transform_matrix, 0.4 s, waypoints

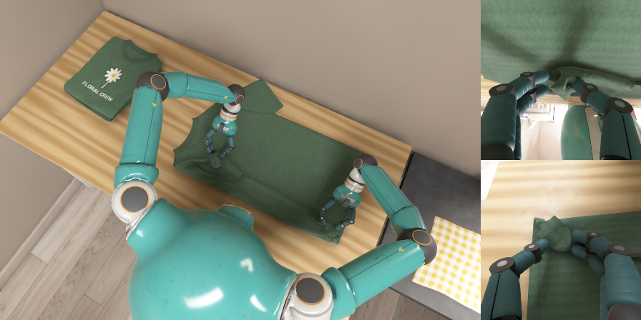R 349 -262 835, -74 -1 -67, 0 100 -1, 31, tips 0 -25 146, 12 23 147, -12 23 146. L 391 223 837, -61 0 -79, 1 -100 -1, 32, tips 0 25 145, 12 -24 147, -12 -24 146. Base. Camera -10 -95 1958, 34 18 -92, 48 -88 0
right matrix: -0.669 -0.004 -0.743 0.349 0.004 1.000 -0.009 -0.262 0.743 -0.009 -0.669 0.835; gripper: 0.031; thumb: 0.000 -0.025 0.146; index: 0.012 0.023 0.147; middle: -0.012 0.023 0.146
left matrix: 0.792 0.008 -0.611 0.391 0.011 -1.000 0.001 0.223 -0.611 -0.008 -0.792 0.837; gripper: 0.032; thumb: 0.000 0.025 0.145; index: 0.012 -0.024 0.147; middle: -0.012 -0.024 0.146
base: 0.000 0.000 0.000

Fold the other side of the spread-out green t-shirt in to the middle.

right matrix: -0.669 -0.004 -0.743 0.351 0.004 1.000 -0.009 -0.263 0.743 -0.009 -0.669 0.836; gripper: 0.040; thumb: 0.000 -0.029 0.146; index: 0.012 0.028 0.147; middle: -0.012 0.028 0.147
left matrix: 0.792 0.008 -0.611 0.391 0.011 -1.000 0.001 0.223 -0.611 -0.007 -0.792 0.837; gripper: 0.040; thumb: 0.000 0.030 0.145; index: 0.012 -0.028 0.147; middle: -0.012 -0.028 0.146
